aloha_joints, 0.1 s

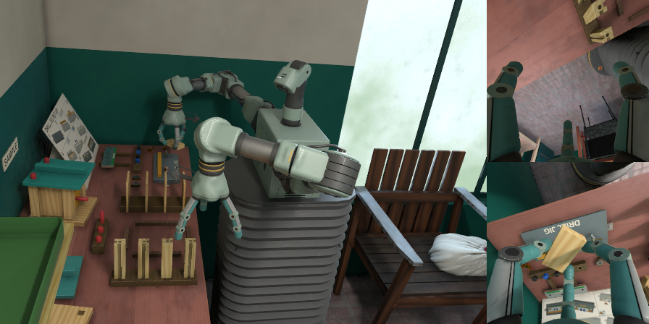R joints 109 77 -102 119 136 -116 37, 374 -403 131, 0 0 -100, 73 68 0, 51, tips 0 -37 147, 26 18 146, -27 18 146. L joints -5 118 22 112 -96 115 -98, 339 419 288, 0 0 -100, 0 -100 0, 142, tips 0 82 147, 71 -41 147, -71 -41 147. Torso joints 309. Base. Camera 493 1381 946, -21 -87 -44, -98 18 10
[-0.085, 2.060, 0.389, 1.951, -1.673, 2.000, -1.715, 1.00, 0.000, 0.082, 0.147, 0.071, -0.041, 0.147, -0.071, -0.041, 0.147, 1.910, 1.347, -1.774, 2.084, 2.367, -2.017, 0.652, 0.36, 0.000, -0.037, 0.147, 0.026, 0.018, 0.146, -0.027, 0.018, 0.146, 0.309, 0.000, 0.000, 0.000]

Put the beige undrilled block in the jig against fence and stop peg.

[-0.085, 2.060, 0.389, 1.951, -1.673, 2.000, -1.715, 1.00, 0.000, 0.082, 0.147, 0.071, -0.041, 0.147, -0.071, -0.041, 0.147, 1.860, 1.358, -1.749, 2.088, 2.334, -1.998, 0.444, 0.35, 0.000, -0.034, 0.147, 0.028, 0.017, 0.146, -0.028, 0.017, 0.146, 0.309, 0.000, 0.000, -0.001]
